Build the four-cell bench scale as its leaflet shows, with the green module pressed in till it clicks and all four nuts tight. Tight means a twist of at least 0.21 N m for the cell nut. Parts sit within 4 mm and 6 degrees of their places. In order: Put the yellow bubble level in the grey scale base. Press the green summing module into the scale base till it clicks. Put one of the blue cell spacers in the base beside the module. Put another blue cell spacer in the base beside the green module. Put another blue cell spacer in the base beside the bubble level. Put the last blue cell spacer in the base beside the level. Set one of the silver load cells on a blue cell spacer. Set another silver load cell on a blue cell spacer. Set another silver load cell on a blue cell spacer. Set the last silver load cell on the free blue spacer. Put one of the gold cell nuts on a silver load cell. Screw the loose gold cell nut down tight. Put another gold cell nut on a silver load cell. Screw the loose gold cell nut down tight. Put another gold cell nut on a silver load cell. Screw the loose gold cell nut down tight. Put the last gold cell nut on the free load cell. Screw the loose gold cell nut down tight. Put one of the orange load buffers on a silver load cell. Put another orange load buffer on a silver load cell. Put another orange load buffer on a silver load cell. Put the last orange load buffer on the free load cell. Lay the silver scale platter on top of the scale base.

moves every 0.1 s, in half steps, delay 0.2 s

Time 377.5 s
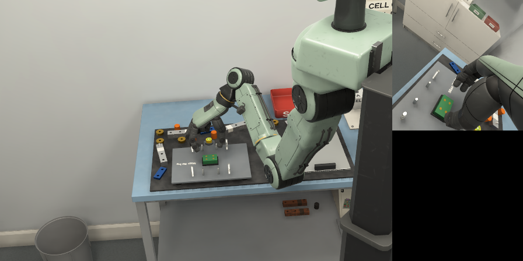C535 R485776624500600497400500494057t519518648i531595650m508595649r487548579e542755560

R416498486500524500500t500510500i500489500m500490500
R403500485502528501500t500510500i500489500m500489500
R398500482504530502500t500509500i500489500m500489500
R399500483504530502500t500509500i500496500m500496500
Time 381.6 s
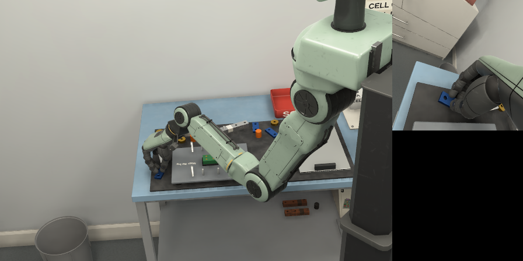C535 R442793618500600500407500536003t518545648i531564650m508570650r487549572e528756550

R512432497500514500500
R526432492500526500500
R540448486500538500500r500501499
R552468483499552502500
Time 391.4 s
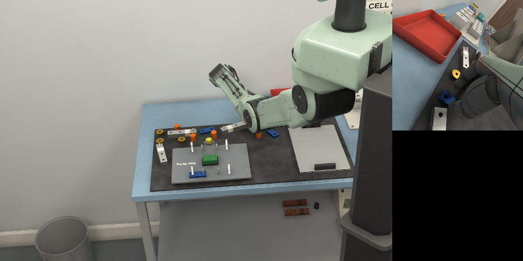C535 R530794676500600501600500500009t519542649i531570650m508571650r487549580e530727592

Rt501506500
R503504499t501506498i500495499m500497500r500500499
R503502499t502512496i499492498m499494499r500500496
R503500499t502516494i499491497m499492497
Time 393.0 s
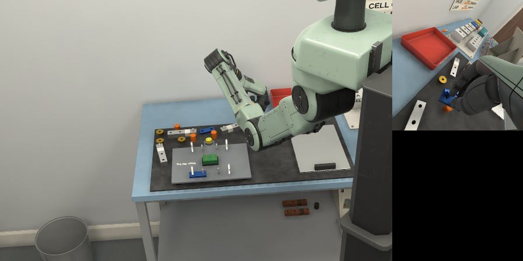C535 R526773667500600501598500519003t518547649i531567649m508572651r487550569e530737582

R464502423501452498500
R460502417501448498500
R462502413501446498500
R462502413501444498500
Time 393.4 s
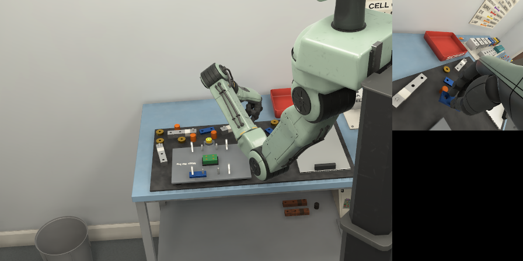C535 R519773652501600502585498552003t518548649i531567649m508572651r487551567e532750565

R461502415500444500500
R461502415500446500500
R461502415500446500500
R460502417502446501500
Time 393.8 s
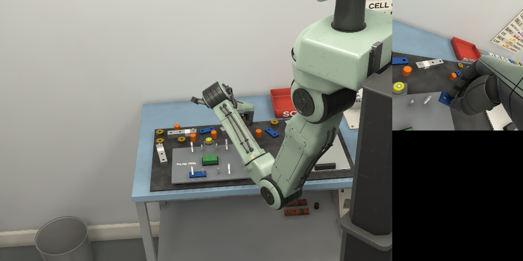C535 R510772633501600504556496583003t518548649i531567649m508572651r487551567e538760545

R463502420501448503500
R466504426499454502500
R474508443499464502500
R480516462499474502500
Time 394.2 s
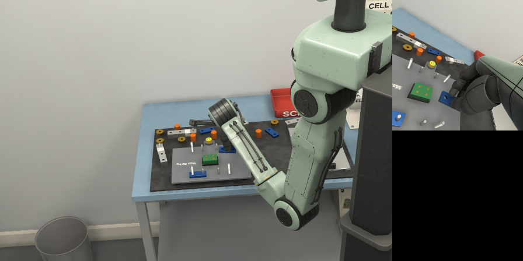C535 R502773615499600506519494598003t518548649i531567649m508572651r487551567e547765529

R490522480499486502500
R497522492
R498514499
hold
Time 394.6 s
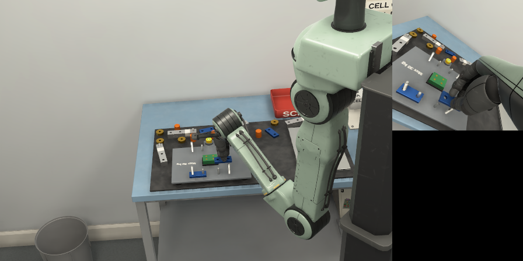C535 R498776607498600506503494600003t518548649i531567649m508573651r487551567e554766521

R500500500500498500500
hold
hold
R500500500496504498500
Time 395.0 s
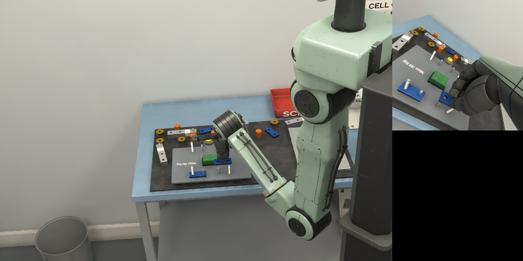C535 R498777607498600506503494600003t518548649i531567649m508573651r487551567e554766521

R499500502495506496500
R499500502494506495500
R500502500494506495500
R500504500
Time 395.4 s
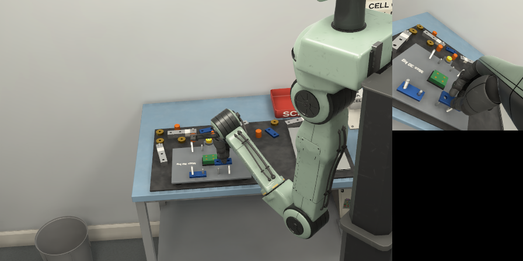C535 R498777607500600503505497600003t518548649i531567649m508573651r487551567e553766522

R500508500
R500508500
R500508500
hold
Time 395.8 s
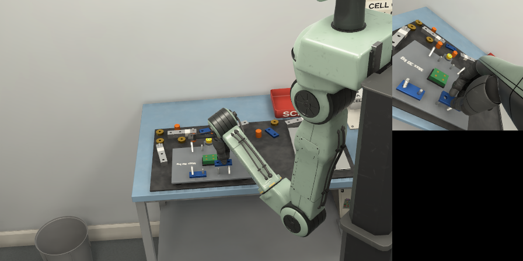C535 R498779607502600501507499600003t518548649i531567649m508573651r487551567e551766524

hold
hold
R500506500
R498512499498500499500
R498518499
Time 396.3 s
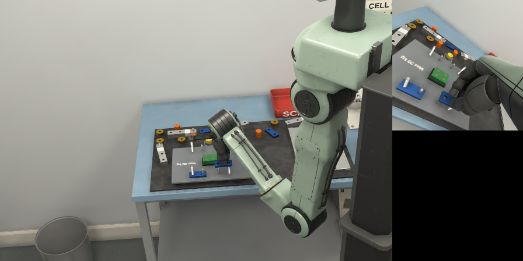C535 R498779607502600501507499600003t518548649i531567649m508573651r487551567e552766523

R499520502
R500520500
R500520500
R500518500
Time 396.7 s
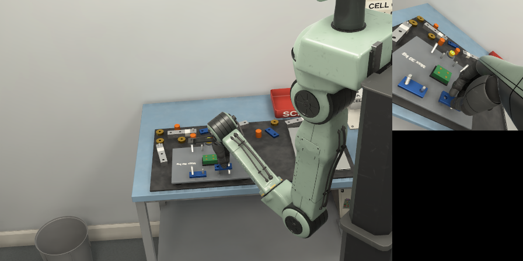C535 R498783607502600500507500600003t518548649i531567649m508573651r487551567e553766522

R500518500
R500516500
R500512500
R500506500
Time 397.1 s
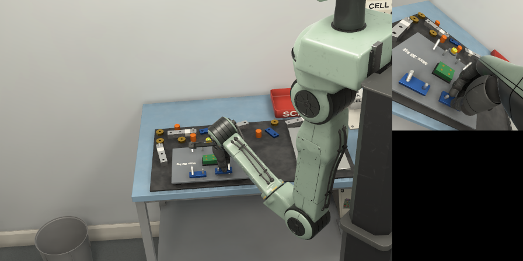C535 R498787607502600500507500600003t517548649i531567649m508573651r487551567e554766521

hold
hold
Rt503513496i499496499m500492497r500500501
Rt503504498i499500500m500495498r500499505
Rt502495500i500505501m500499499r500496508
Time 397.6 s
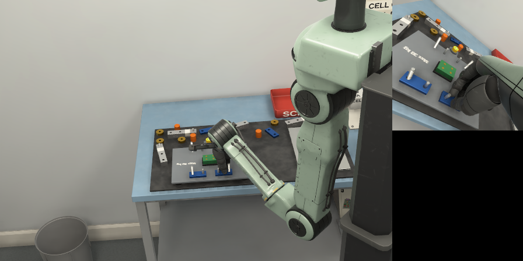C535 R498789607502600500507500600003t517548649i531567649m508573651r487551567e554766520

R500502500t502492500i500506501m500500499r500496509
Rt501492500r500499507
Rt501492500m500501500
Rr500501502
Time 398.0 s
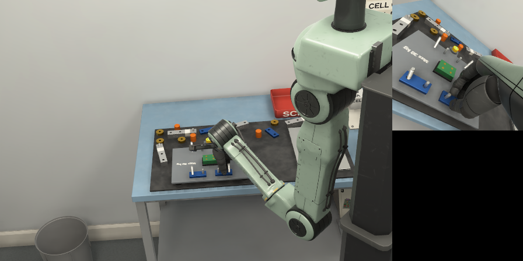C535 R498789607502600500507500600009t519543648i531571650m508572650r487547577e555766520

Rt500498500r500501501
Rt500501500
Rt500502500
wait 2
R500494500
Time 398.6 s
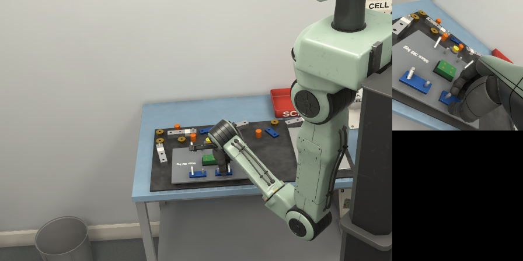C535 R498789607502600500507500600015t520538649i531572650m508573650r487549580e555766520

R500484500
R501464503500502500500
R506444507500504500500
R516436518499510502500
